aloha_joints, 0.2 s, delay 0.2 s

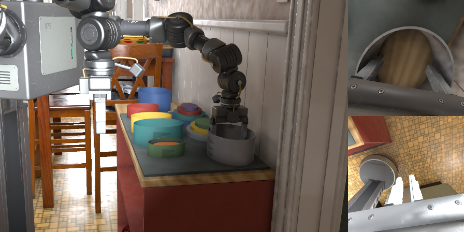R joints 126 48 -121 131 -73 16 -34, 410 -321 206, 0 0 -100, 40 -92 0, 15. L joints 94 7 -123 55 -65 21 78, 652 172 49, 0 0 -100, 89 45 0, 94. Torso joints 675. Base. Camera 782 -1152 451, -23 95 -23, 97 24 2
[1.641, 0.120, -2.138, 0.961, -1.137, 0.369, 1.367, 0.85, 2.197, 0.843, -2.104, 2.290, -1.273, 0.274, -0.599, 0.14, 0.675, 0.000, 0.000, 0.000]

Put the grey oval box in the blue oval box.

[1.625, 0.119, -2.139, 0.958, -1.126, 0.352, 1.370, 0.97, 2.196, 0.843, -2.105, 2.289, -1.273, 0.275, -0.600, 0.14, 0.675, 0.000, 0.000, 0.000]
